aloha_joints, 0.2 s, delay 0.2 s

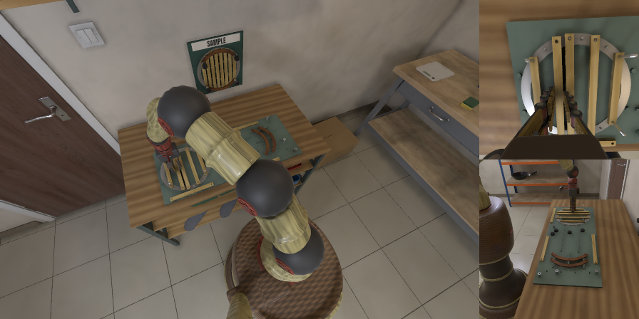R joints -24 36 28 79 0 35 25, 609 265 42, 1 1 -100, -2 -100 -1, 17. Torso joints 243. Camera 41 168 938, 46 -21 -86, -41 -91 1
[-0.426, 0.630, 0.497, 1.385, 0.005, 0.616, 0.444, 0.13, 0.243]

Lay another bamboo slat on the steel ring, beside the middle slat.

[-0.426, 0.632, 0.496, 1.383, 0.004, 0.619, 0.445, 0.24, 0.243]
